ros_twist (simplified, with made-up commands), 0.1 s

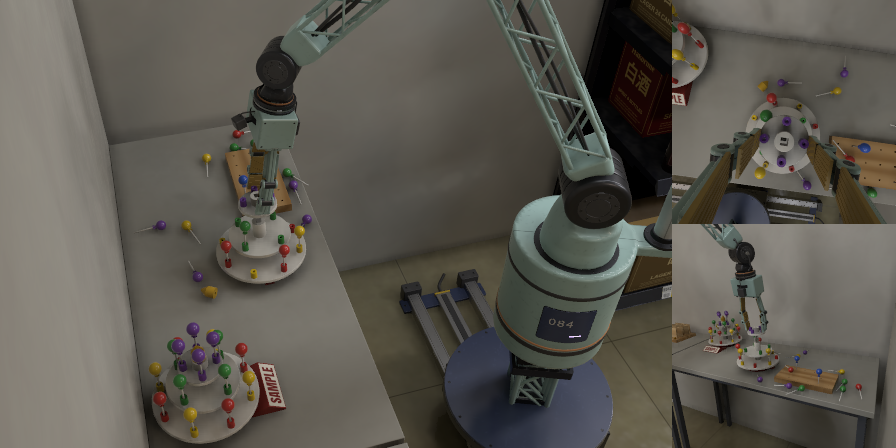R 63 -744 217, 8 -18 -98, -92 -39 -1, 81. Base. Camera 1372 -430 1397, -72 -7 -69, -11 99 0

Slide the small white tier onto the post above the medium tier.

twist: {linear: {x: 0.005, y: 0.001, z: -0.031}, angular: {x: 0.00, y: 0.00, z: 0.00}}
gripper: {position: 0.071}
cmd_vel: {linear: {x: 0.000, y: 0.000}, angular: {z: 0.00}}
